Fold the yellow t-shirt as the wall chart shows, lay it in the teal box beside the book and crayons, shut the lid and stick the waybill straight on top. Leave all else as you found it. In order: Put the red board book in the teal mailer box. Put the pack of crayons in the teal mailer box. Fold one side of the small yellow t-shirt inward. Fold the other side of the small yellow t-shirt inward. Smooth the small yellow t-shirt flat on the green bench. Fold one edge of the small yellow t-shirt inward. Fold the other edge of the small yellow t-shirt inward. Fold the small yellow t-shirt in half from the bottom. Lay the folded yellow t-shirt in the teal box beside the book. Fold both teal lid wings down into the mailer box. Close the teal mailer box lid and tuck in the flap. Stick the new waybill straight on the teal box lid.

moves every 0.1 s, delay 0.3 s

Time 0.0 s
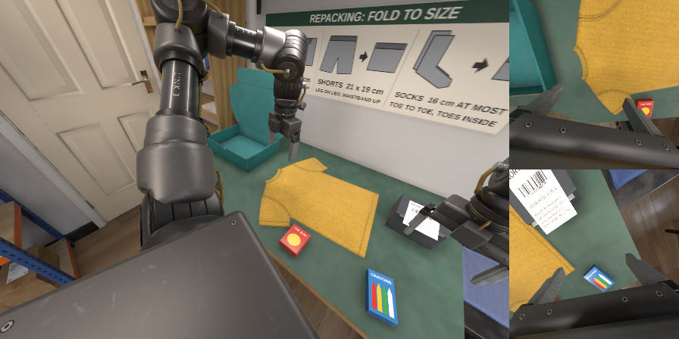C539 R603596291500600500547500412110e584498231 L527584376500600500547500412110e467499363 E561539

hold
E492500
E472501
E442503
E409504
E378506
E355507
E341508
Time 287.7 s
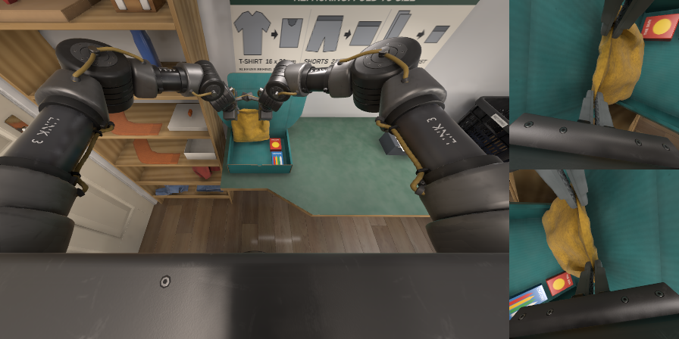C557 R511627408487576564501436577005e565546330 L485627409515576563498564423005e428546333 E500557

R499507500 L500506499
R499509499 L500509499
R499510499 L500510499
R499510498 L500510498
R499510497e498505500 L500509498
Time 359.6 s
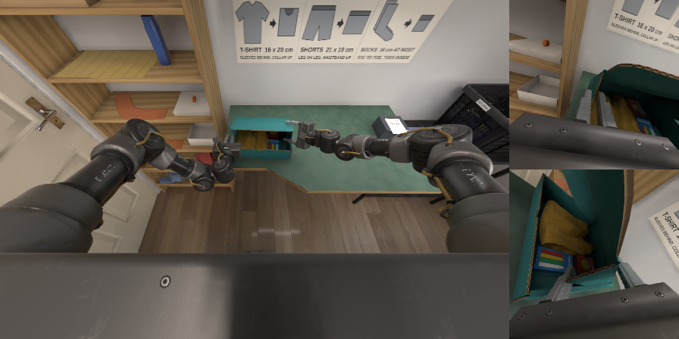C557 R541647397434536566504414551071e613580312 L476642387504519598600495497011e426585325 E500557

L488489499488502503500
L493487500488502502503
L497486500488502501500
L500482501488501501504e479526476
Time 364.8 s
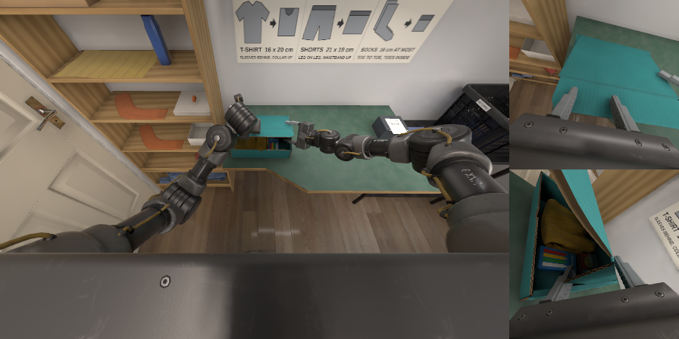C557 R541647397434536566504414551071e614580312 L496627378504579561600500494059e446622298 E500557

L499515500505501501500
L499517502505501501500
L499518504505500501500
L499518505504500501500
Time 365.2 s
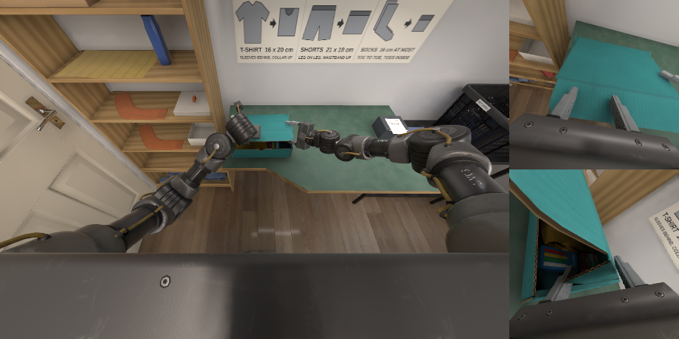C557 R541647398434536566504414551072e613581312 L496631377505574567600499494059e438623298 E500557

L499516506504500502500
L499516506504501502500
L500515507505501501500
L499514507505500501500
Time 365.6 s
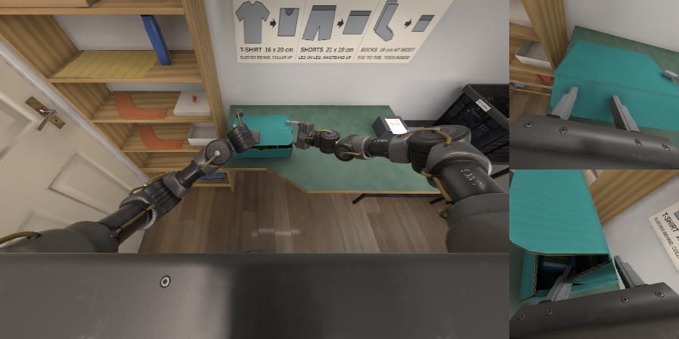C557 R541647398434536566504414551072e613581312 L497636379506568573600498494059e429620302 E500557

L499511508504500501500
L499509508504500502500
L499509508504500502500
L499510508503500501500
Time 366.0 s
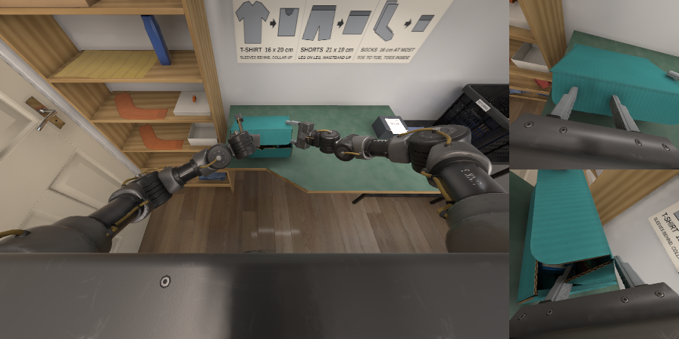C557 R541647398434536566504414551071e613581312 L497639381506563577600498494059e424616305 E500557

L498510509502500501500
L498510508502499502500
L498508508
L499505507501499502500
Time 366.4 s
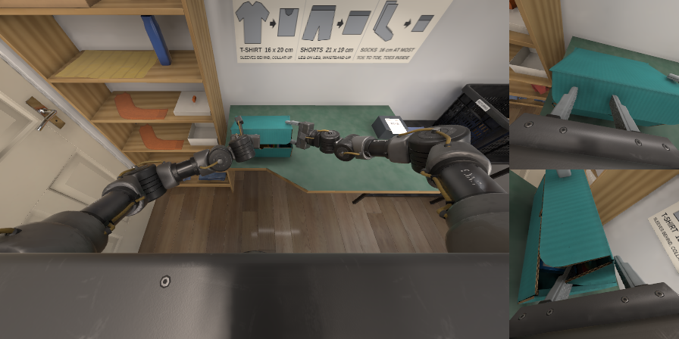C557 R541647398434535566504414550071e613581312 L497641384507558581600498493059e421611310 E500557

hold
L499502501
L499502500500500501500
L499502501
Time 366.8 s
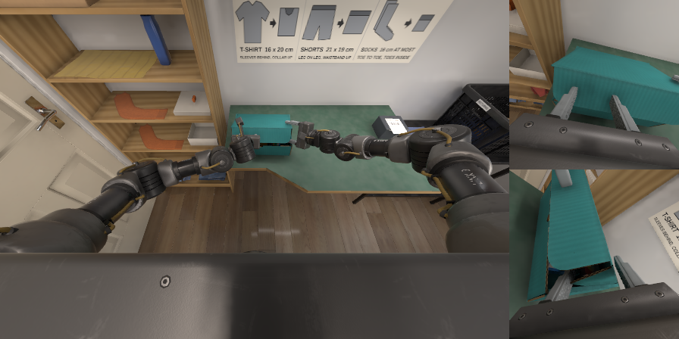C557 R541647398434536566504414551071e613580312 L497643386506556583600499493059e422609310 E500557

hold
L499499499
L500496495
L502493492
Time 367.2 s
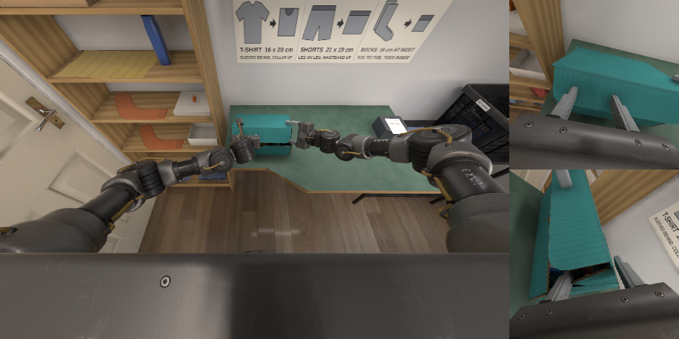C557 R541647398434536566504414551071e613580312 L497643386506556583600499493059e421609311 E500557

L504491492500499501500
R500500501 L505491493
R500500502500499500500 L507491494500499501500
R501501503 L508491495
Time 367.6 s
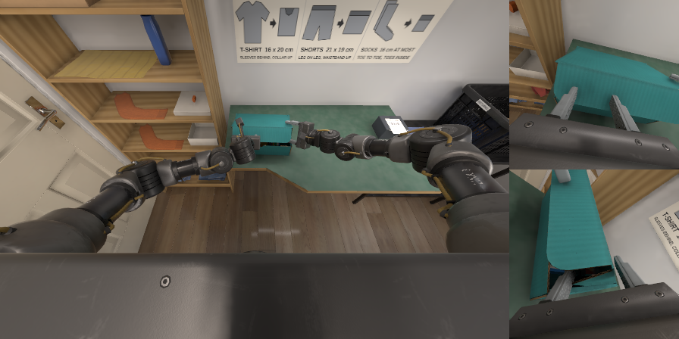C557 R541647398434536566504414551071e614580312 L497641384506556583600499493059e421608311 E500557

R501502504501500500500 L509491496
R501502504501500500500 L510491498
R501502503 L512491500
R501501503 L515490501501500500500
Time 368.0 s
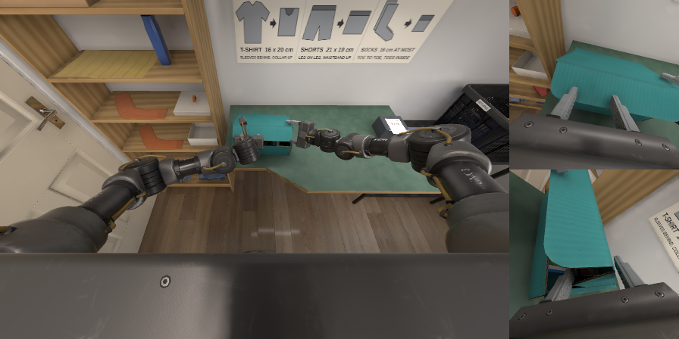C557 R542647399433536565504414551071e613580312 L500638381505556583600500494059e423607312 E500557

R501501503 L517491501
R501501504501500499500 L519492501502500500500
R501501504 L519494500502500500500
R501501504 L517495500503500500500
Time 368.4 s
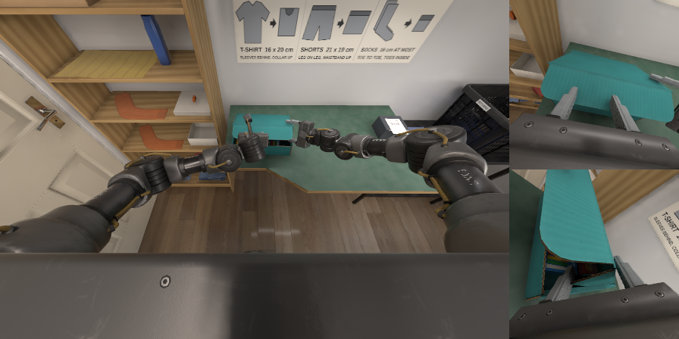C557 R542647400433535565504414550071e612581312 L505634381504555583600500494059e428606314 E500557

R501501503501499500500 L515498500
R501501503 L512500500502500500500
R501501503 L511501499
R500500503 L510501499502500500500
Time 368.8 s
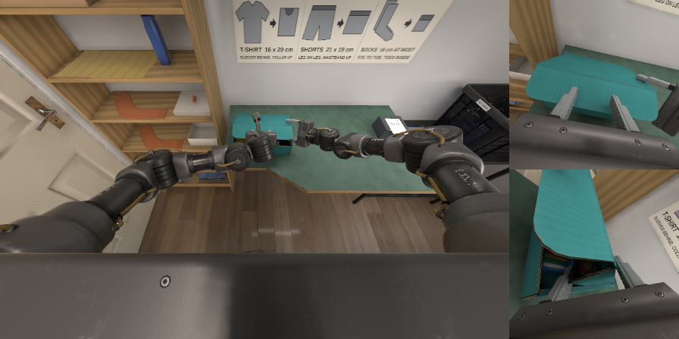C557 R542648401433535566503413550071e611582313 L511632381504553585600501494059e433603316 E500557

R500500502 L510502499502500500500
L508502500
hold
hold
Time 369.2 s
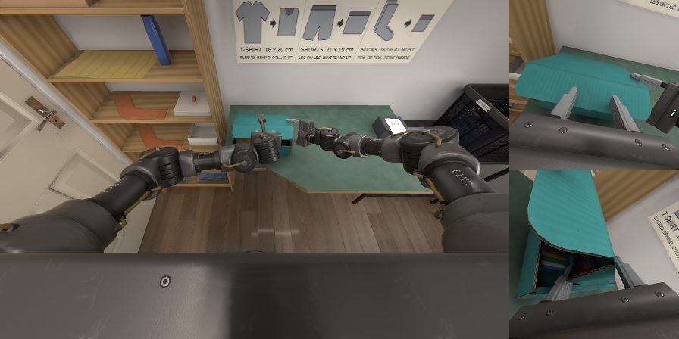C557 R543648402433535565503413549071e610583313 L516632381504551586600501495059e437601318 E500557

hold
R499499500501500500497
hold
R500500500500500500497
hold
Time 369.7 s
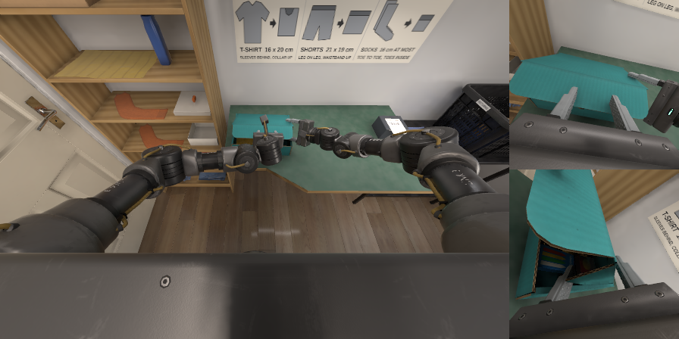C557 R543648403433535565503413549071e610583313 L517633381504550586600501495059e439601318 E500557

R500501500500500500497
hold
hold
R500500500499500500496
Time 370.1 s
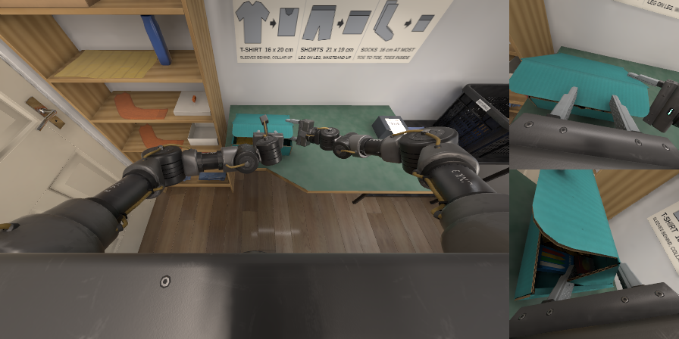C557 R543648403433534566503412548065e610583313 L517633381504550586600501494059e439601318 E500557

R500500500499500500508
hold
hold
hold
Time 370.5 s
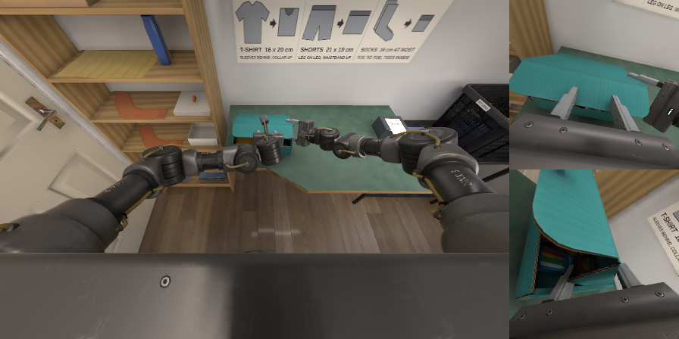C557 R543648403433534566503412548065e610583313 L517633381504550586600501494059e439601318 E500557

hold
L501504501
L502509502
L503512503
L502512504
L501511505
L500511506
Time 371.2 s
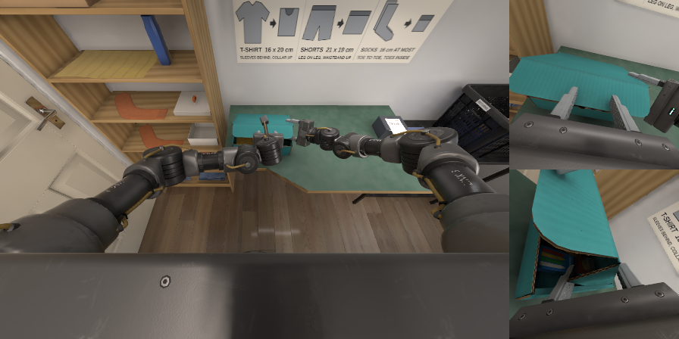C557 R543648403433534566503412548065e610583313 L518634381504550586600501494059e440601318 E500557

R500500500 L500511506
L500511506
L500510506
L500510506
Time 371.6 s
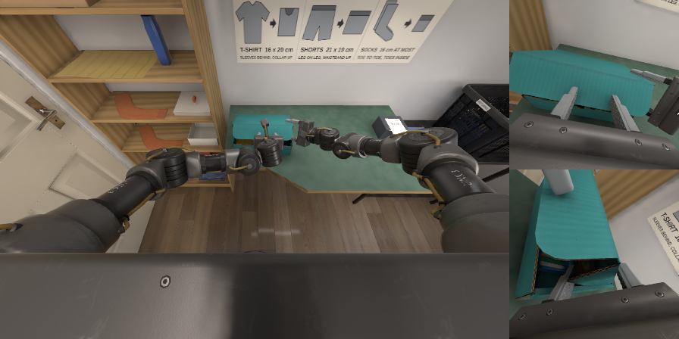C557 R543648403433534566503412548065e610583313 L518638383504550586600501494059e441602317 E500557

L500509506
L500508507
L500506507
L499506507
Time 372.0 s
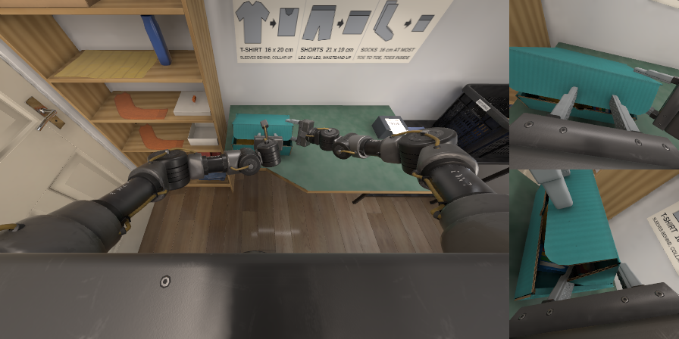C557 R543648403433534566503412548065e610584313 L518642385505550586600500494059e442603316 E500557

L499506507501499501500
L499506507502499501500
L499504508
R500501498 L499502508502500500500
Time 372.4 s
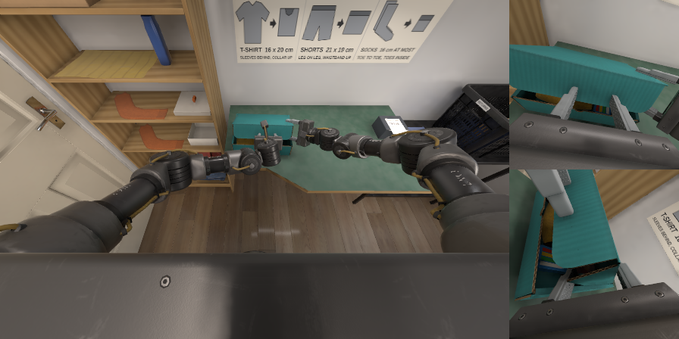C557 R543648403433534566503412548065e610584313 L519644387505550587600500494059e444604316 E500557

hold
hold
hold
L499501505
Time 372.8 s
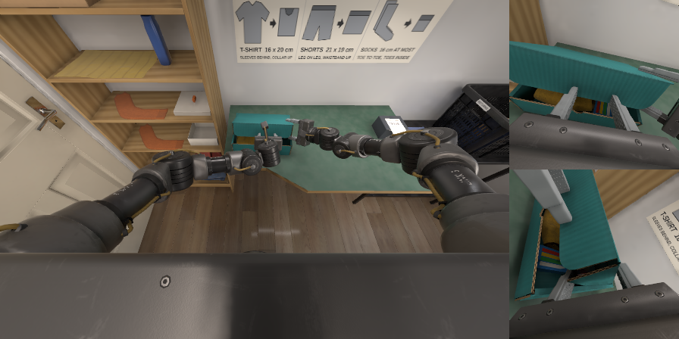C557 R543648403433534566503412548065e610583313 L519645389505548588600501494059e445604316 E500557

L499501507501499500500
L500502508
L500501508
L500500506501500500500
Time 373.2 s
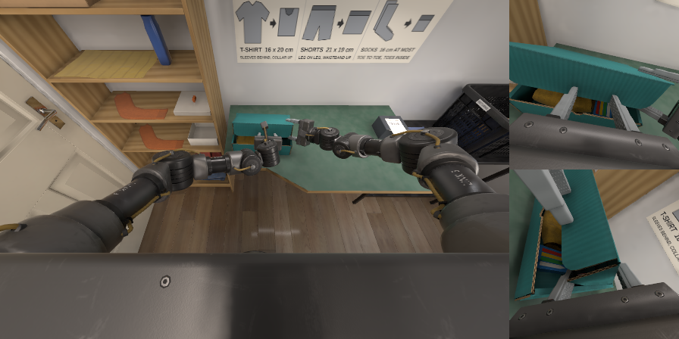C557 R543648403433534566503412548065e610583313 L519646390505547588600500494059e445603316 E500557

R500501498500499499510 L499500505
R500502498
R501502498499499498504 L499499502
R502502498498499498497 L499499499
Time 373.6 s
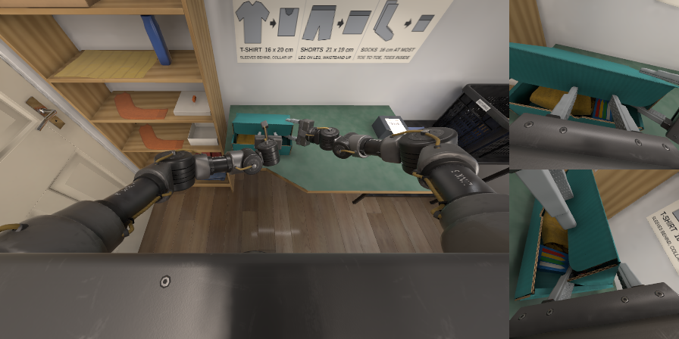C557 R543648403433534566503413548065e610583313 L519646392505546588600500494059e446603316 E500557

R503502498497498497500 L499499499
R503502498497498497505 L499499499
R503500499496498496500
R504500498494497495500
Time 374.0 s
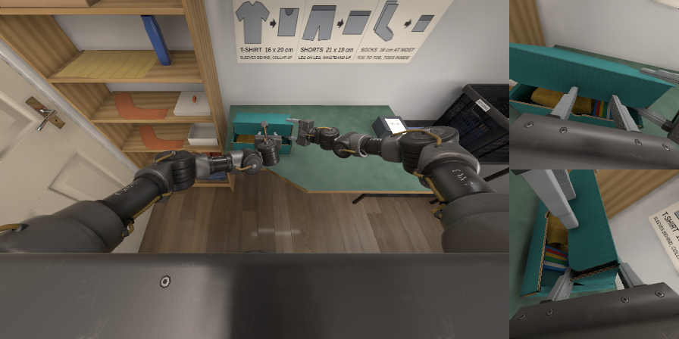C557 R543648403433535565502413549070e610582313 L519646392506546589600501493059e446603316 E500557

R506499498492496493500e500477508 L499500501
R507499497490495492500
R506499497489495490500
R505498497489495490503e496480508
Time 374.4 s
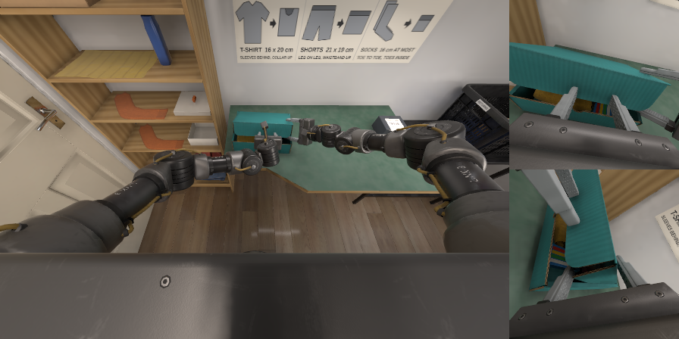C557 R544648402433542561496416554075e611579314 L519646391506546589600500493059e446603316 E500557

R504498497489495491500
R503498497489495492500
R503497499489495492500 L500501501
R503497499490495491500
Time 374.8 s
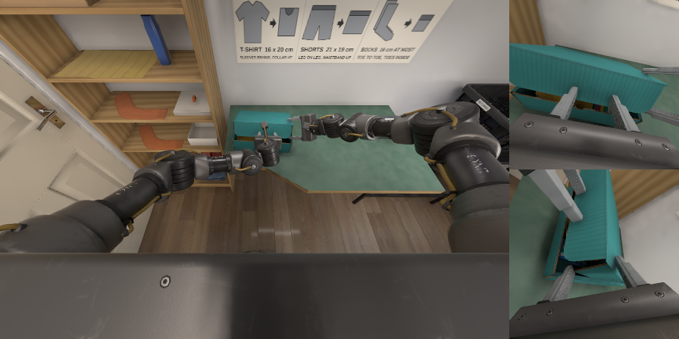C557 R546647401435557550483425564075e610569318 L519646391506546589600500494059e446603316 E500557

R502497499490496491500
R502497499490496491500
R503497499489495491500 L500502500
R503498499489494490500e470494510
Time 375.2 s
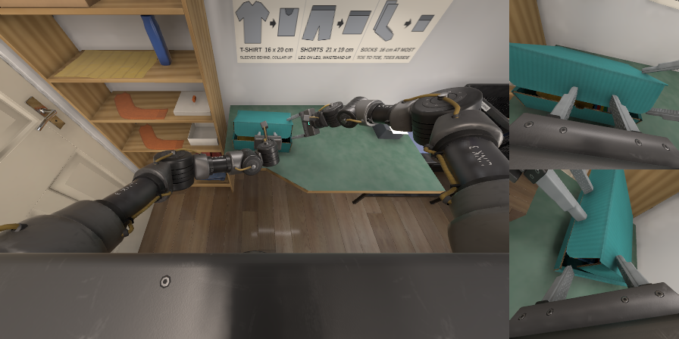C557 R548646400440572535469439573078e603561322 L519646391505546589600500494059e446603316 E500557

R503498499489495490500 L500503500
R502499498491496492500 L500503500
R501499498494496493500 L500503500
R501500498497497495500e485502503 L499503499
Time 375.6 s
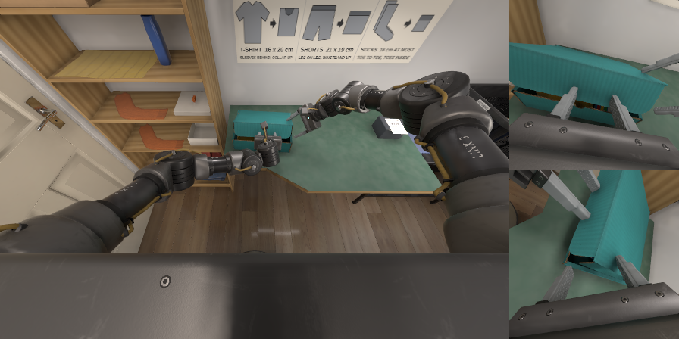C557 R549645399446582522459452578078e596558325 L519646391505546589600500494059e446603316 E500557

R501501498499498497500 L500504499
R501503498500499497500 L500506499
R501503499500499497500 L500506500
R500504499501499497500 L499507499
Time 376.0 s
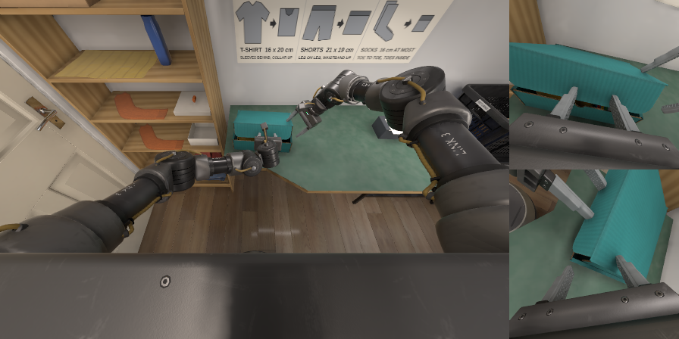C557 R550645399454588512451464579078e587558328 L519647391506546589600500494059e446604316 E500557

R500506498501499498500 L499508499
R500507498502499498500 L499510498
R500507498502499497500 L500509499
L500506499
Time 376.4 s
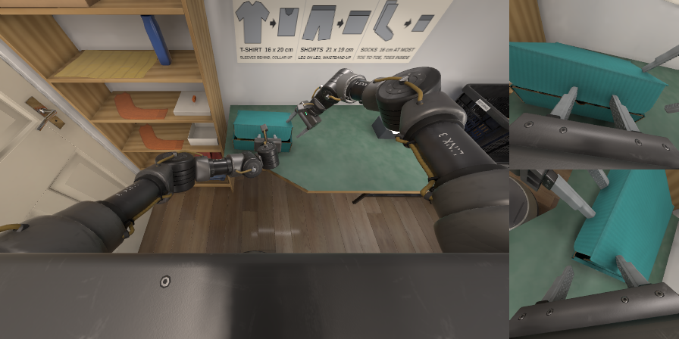C557 R550646398456589511449465579078e586558328 L519649391505546589600500494059e446604315 E500557

hold
R500501500
hold
hold
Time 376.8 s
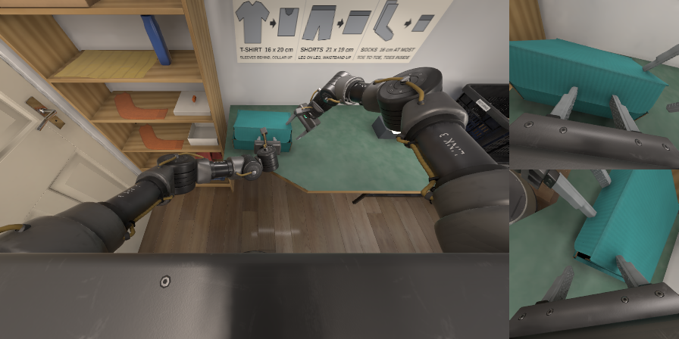C557 R550648397459590513447465577078e586558328 L519652390505546589600500494059e447605314 E500557

R498501500506499501500
R496501500513498502500
R495500500516498504500
R495499500516498504500
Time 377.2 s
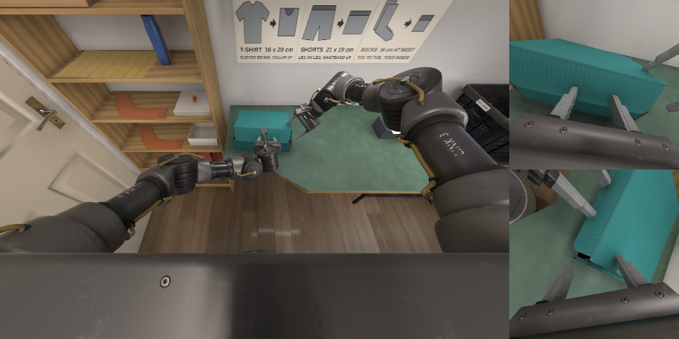C557 R550648397459590513447465577078e586558328 L519652390505546589600500494059e447605314 E500557

R495499499515499504500
R494499499515499503500
R496499500514499503500
R496500500512499504500
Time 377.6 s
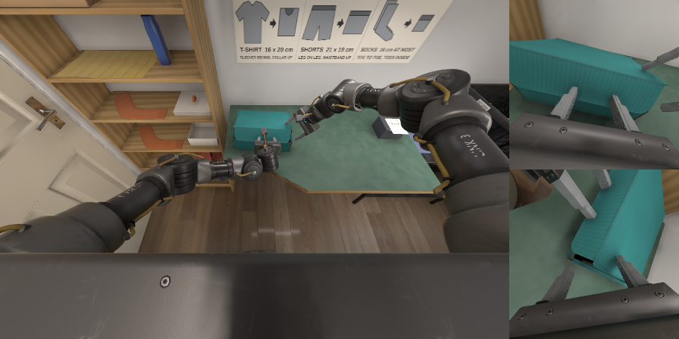C557 R548649397455584530447448567078e600558324 L519652390505546589600500494059e447605314 E500557

R497501499511499504500
R497501499510499504500
R499500500509499505500
R499500499508500505500
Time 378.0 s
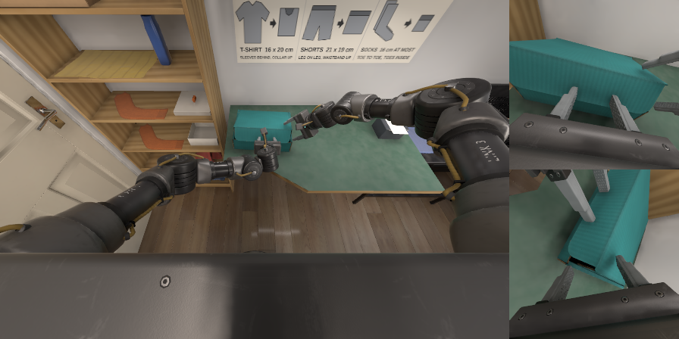C557 R546648397452576544448435556078e607561321 L519652390505546589600500494059e447605314 E500557

R500500500507500506500
R499500499506500506500
R500501499505500505500
R500501499504500505500
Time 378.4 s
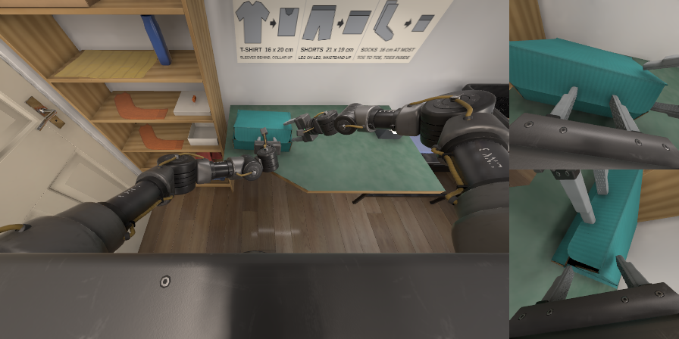C557 R546648397448568551451427548078e611564318 L519652390505546589600500494059e447605314 E500557

R500501499503500504500
R500501500503500504500
R500501500
R500502500502500502500
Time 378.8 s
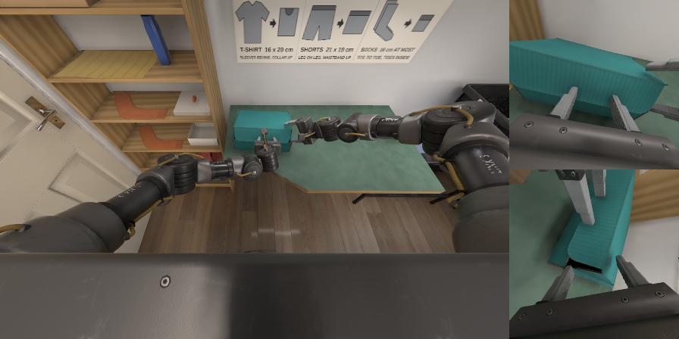C557 R545649396443561556456421543078e614568316 L519652390505546589600500494059e447605314 E500557

R500502500
hold
hold
R500503500
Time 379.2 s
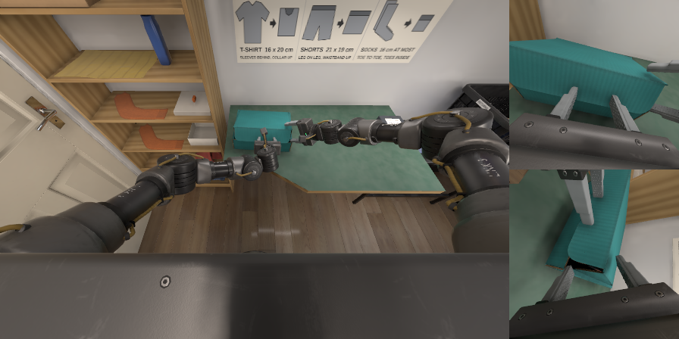C557 R545649396441557557459418540078e615571315 L519652390505546589600500494059e447605314 E500557

L500501501
R500504500 L502501503
L503502505500501500500
L505502507
L506502507
L505501507500501501500
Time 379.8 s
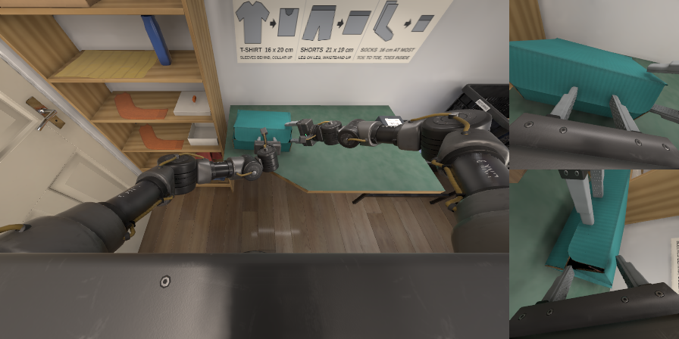C557 R546649397441556558460417539077e615572315 L519652390505546589600500494059e447606314 E500557

L504501507
L503500507
R500503500499500499500 L503501506
R500504499 L502501506
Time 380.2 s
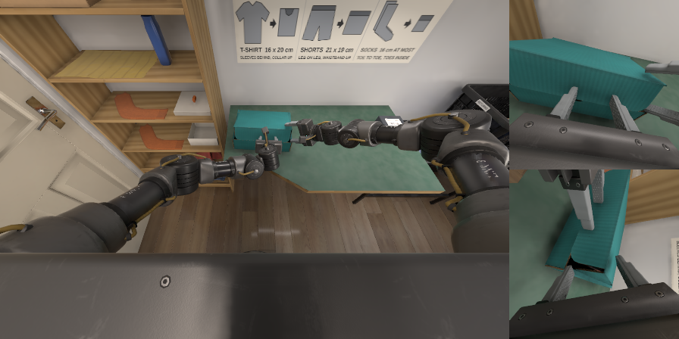C557 R546649397441556558460417539077e615572315 L521653392507546589600501492059e449606314 E500557

L502501506
L502500506
L502500505
L501499505
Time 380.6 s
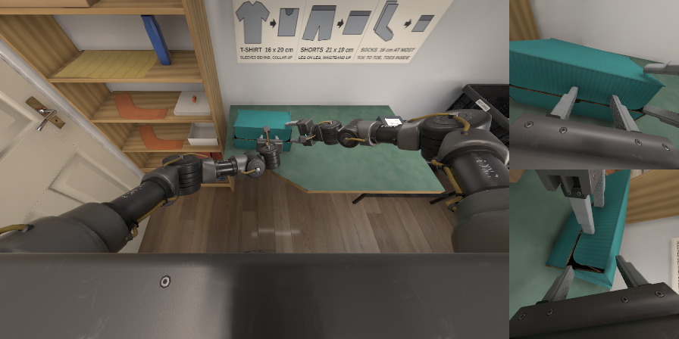C557 R546649397441556558460417539077e615572315 L522653393507546589600501491059e451605314 E500557

L501499505
hold
hold
hold
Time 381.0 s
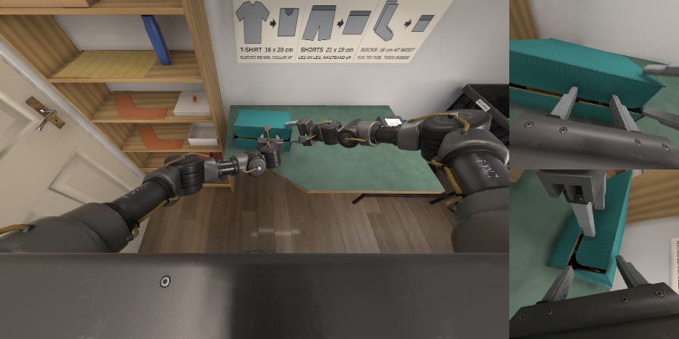C557 R546649397441556558460417539077e615572315 L523653394507546589600501491059e452605314 E500557

R500504499497500498500 L499502503
R499505500496500496500 L499503504500500500500
R498506500494500494500 L500504504
R498506501493500493500 L500503504
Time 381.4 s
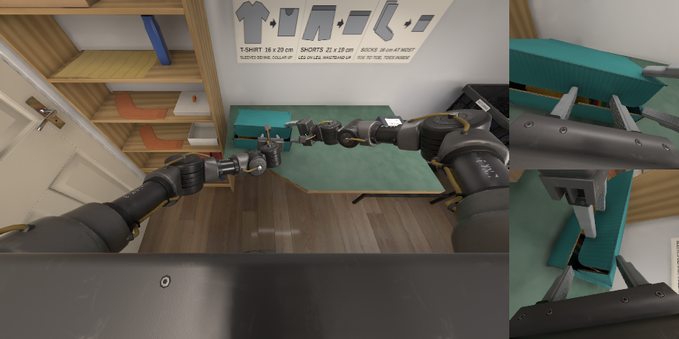C557 R546649397441557558460418540077e614571315 L523653395507546589600501491059e453605314 E500557

R498507501492499492500 L500503503500500499500
R498507501492499492500 L500502503
R498507501492500492500 L499502503500501500500
R498507501493500493500 L500502503
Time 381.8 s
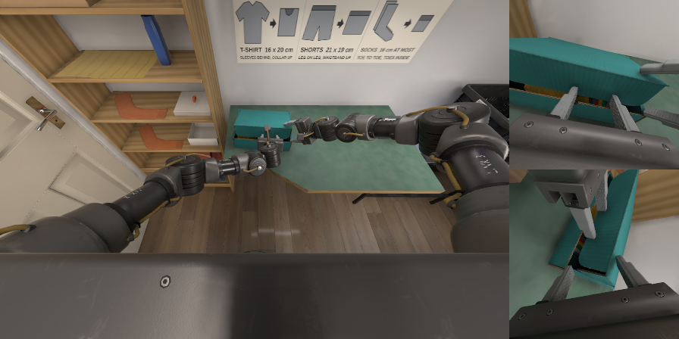C557 R545650398446565553454424545077e611568318 L523654395508546589600501491059e453606313 E500557

R498507500493500493500
R498507500493500492500 L500502503
R498507500492500492500
R499507501492500492500e477490510 L499501502
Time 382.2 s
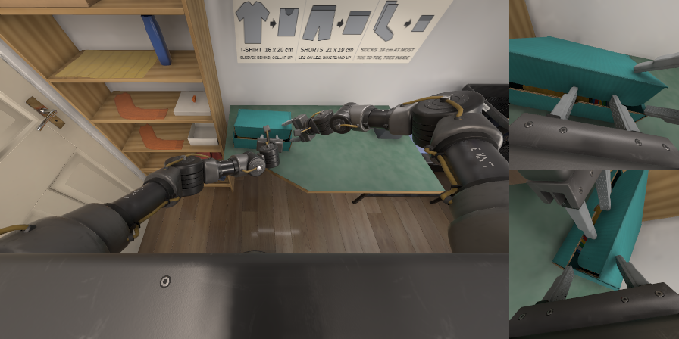C557 R544651398451573548448432551077e606564321 L523655396509546588599501489059e453606313 E500557

R499507501493500493500
R499507500493500493500 L500501502
R499506501494500494500 L500501502
R499505501495500495500 L500501501
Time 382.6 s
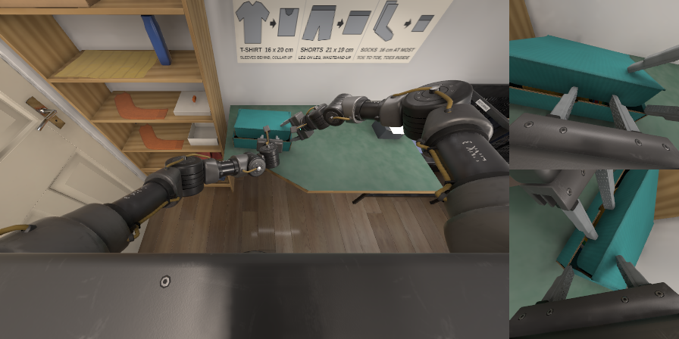C557 R544652399458581542442441556077e600561324 L523655395509546588599501489059e453606313 E500557

R499503501497500497500
hold
hold
L497496497499500500500e493496504
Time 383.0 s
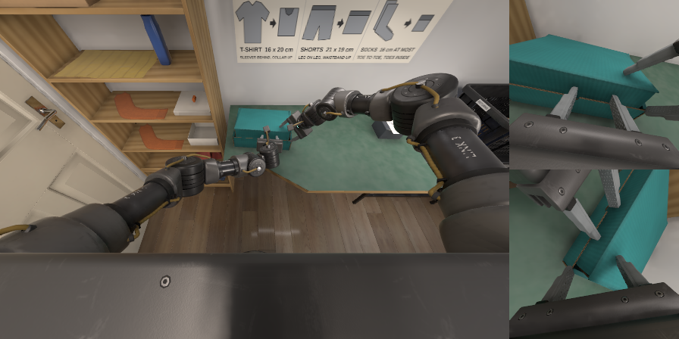C557 R543653399464586536439449560078e594560326 L523656395509546588599501490059e453606313 E500557

L493492494498500500500
L490488494497500500500
L490488495495500500500
L491486498494499500500
